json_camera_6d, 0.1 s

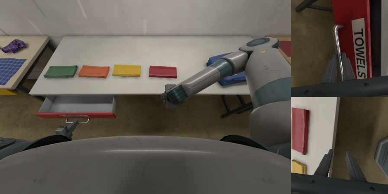R 135 2 694, 1 4 100, -2 100 -4, 39. L -562 207 830, -1 -42 91, 0 -91 -42, 14. Base. Head 0 62. Camera 1547, 0 -47 -88
{"right": {"position": [0.135, 0.002, 0.694], "rotation": [1.000, 0.019, -0.006, -0.019, 0.999, -0.040], "gripper": 0.039}, "left": {"position": [-0.562, 0.207, 0.830], "rotation": [-1.000, 0.006, -0.005, -0.003, -0.909, -0.417], "gripper": 0.014}, "base": [0.000, 0.000, 0.000], "head": [-0.001, 1.082]}

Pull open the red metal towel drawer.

{"right": {"position": [0.135, 0.002, 0.694], "rotation": [1.000, 0.019, -0.006, -0.019, 0.999, -0.040], "gripper": 0.039}, "left": {"position": [-0.563, 0.229, 0.818], "rotation": [-1.000, 0.002, -0.008, 0.002, -0.912, -0.410], "gripper": 0.000}, "base": [0.000, 0.000, 0.000], "head": [-0.001, 1.081]}
